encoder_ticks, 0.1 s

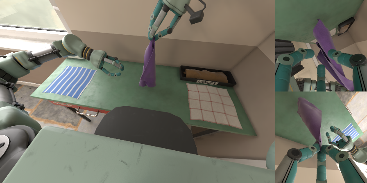R joints 124 22 -94 90 -76 89 122, 457 19 1079, 0 42 -91, -18 90 41, 0, tips 0 -10 148, 4 4 149, -6 4 148. L joints 79 66 -81 108 -58 63 5, 447 170 900, 0 -88 -47, 100 0 0, 32, tips 0 24 147, 21 -12 147, -21 -12 147. Torso joints 220. Base. Head 10 56. Camera 95 14 1244, 55 10 -83, 17 -99 0
3461,2300,974,3075,1182,3065,3440,0,0,-10,148,4,4,149,-6,4,148,2947,2798,1122,3274,1393,2767,2109,32,0,24,147,21,-12,147,-21,-12,147,220,0,0,2048,2161,2684

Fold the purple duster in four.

3461,2300,974,3075,1182,3065,3440,49,0,24,124,-34,-19,108,31,-18,111,2947,2798,1122,3274,1393,2767,2109,32,0,24,147,21,-12,147,-21,-13,147,220,0,0,2048,2160,2684
